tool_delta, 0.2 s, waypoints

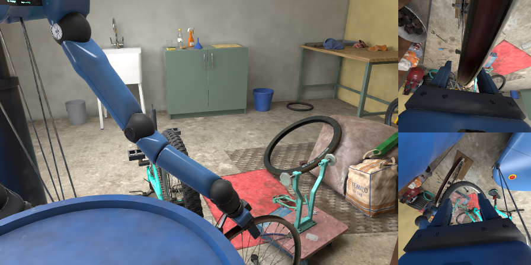R -368 560 627, 52 81 26, -84 43 34, 60. L 152 688 820, 44 85 29, -55 0 84, 60. Base. Camera 1270, -1 38 93, 100 2 0

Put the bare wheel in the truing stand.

R500500500500500500500 L500500504500500499500 B500500500
